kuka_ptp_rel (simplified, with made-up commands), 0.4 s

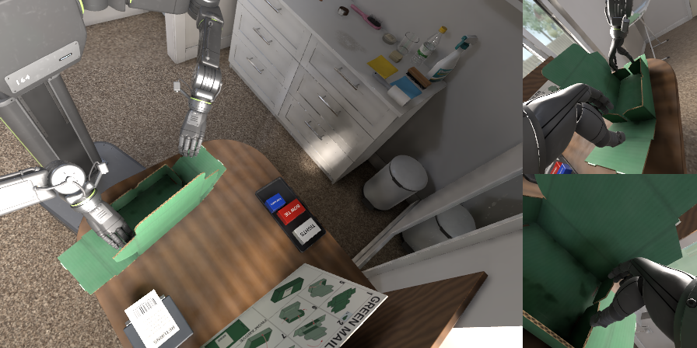R joints 84 52 -108 123 32 -69 92, 490 -172 77, 5 0 -100, 100 -7 5, 69, tips 12 -1 105, 18 80 105, 3 81 105, -11 81 102, -23 80 90. L joints 75 58 -88 113 95 -37 -20, 476 112 135, 6 -19 -98, -39 90 -20, 42, tips 13 -12 104, 17 -67 105, 4 -66 105, -11 -67 103, -23 -69 92. Torso joints 732. Base. Camera 797 -266 888, -11 51 -86, 82 54 22

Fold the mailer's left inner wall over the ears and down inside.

R: GRIP(77.9)
R: SET_thumb({thumb_x 0.2, thumb_y -1.6, thumb_z -1.2})
L: PTP_REL {A1 -6.44, A2 -1.69, A3 9.40, A4 -17.59, A5 24.14, A6 -18.79, A7 -36.96}
L: GRIP(42.5)
